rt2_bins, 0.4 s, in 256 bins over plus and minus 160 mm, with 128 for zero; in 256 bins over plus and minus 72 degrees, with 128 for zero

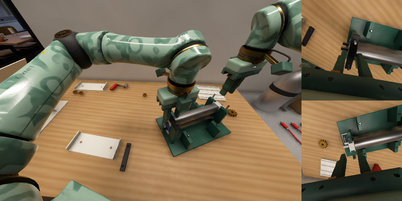R 569 -157 200, -1 0 -100, -62 79 0, 29. L 426 23 151, 1 1 -100, 62 -78 0, 28. Base. Head 19 45. Camera 193 26 444, 67 23 -70, 32 -95 0

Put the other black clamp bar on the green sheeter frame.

0 128 128 128 128 128 128 189 128 128 166 128 128 128 189 128 128 128 128 128
